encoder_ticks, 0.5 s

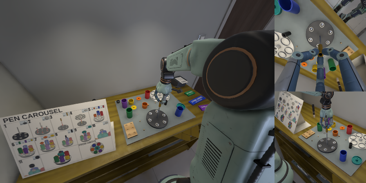R joints 20 6 105 2 64 -119, 399 -139 216, -1 0 -100, -15 99 0, 11, tips 0 -12 146, 11 7 147, -12 7 146. Torso joints 293. Base. Camera 51 177 649, 72 -30 -62, -38 -93 0
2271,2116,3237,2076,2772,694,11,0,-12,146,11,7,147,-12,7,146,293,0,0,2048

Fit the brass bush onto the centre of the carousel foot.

2267,2175,3312,2079,2638,692,0,0,-4,142,0,0,140,-2,1,140,293,0,0,2048
